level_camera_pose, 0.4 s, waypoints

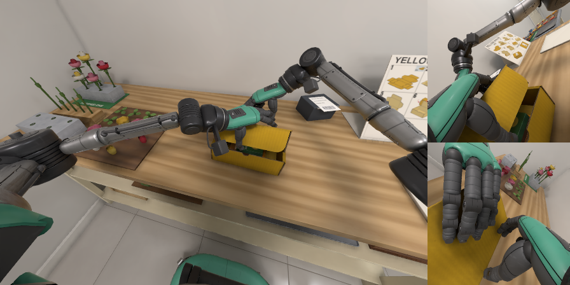R 148 328 422, -6 100 -4, -97 -5 22, 74, tips 15 3 125, 21 91 125, 6 91 126, -10 41 65, -22 39 59. L 120 307 316, 45 87 19, -81 49 -31, 96, tips 18 10 122, 20 -107 123, 4 -106 125, -13 -107 122, -28 -104 102. Base. Camera 1275, -3 72 69, 100 4 0
R537582356494600496403495522074t500500500i500500500m500500500r500500500l500500500 L530577329545587519419549469096t500500500i500500500m500500500r500500500l500500500 B500500500

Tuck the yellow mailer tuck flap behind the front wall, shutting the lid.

R537584356497600494401498514077t501498500i503502500m500501500r500500501l501500501 L533576332527596510409529471092t493497500i501514504l500501501
